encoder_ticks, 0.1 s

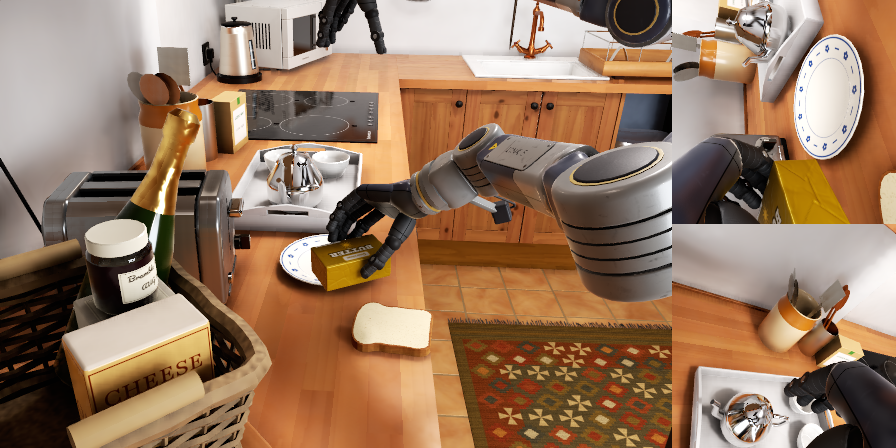R joints 44 101 -69 93 65 -102 76, 544 -234 361, 1 3 -100, 84 -54 -1, 96, tips 15 -12 123, 21 106 124, 4 106 125, -13 107 122, -28 104 102. L joints 34 73 -109 105 15 -52 26, 516 39 110, 56 25 -79, -45 89 -3, 57, tips 16 -13 125, 21 -85 126, 4 -85 125, -12 -85 122, -27 -82 109. Torso joints 713. Camera 498 780 519, 6 -90 -43, -100 -7 1
2552,3199,1258,3109,2793,890,2911,96,15,-12,123,21,106,124,4,106,125,-13,107,122,-28,104,102,2431,2874,805,3247,2222,1453,2339,57,16,-13,125,21,-85,126,4,-85,125,-12,-85,122,-27,-82,109,713

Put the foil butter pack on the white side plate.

2552,3198,1258,3109,2793,891,2911,96,15,-12,123,21,106,124,4,106,125,-13,107,122,-28,104,102,2342,2887,828,3177,2266,1505,2298,42,15,-31,122,21,-78,125,4,-78,124,-12,-82,122,-27,-82,109,713
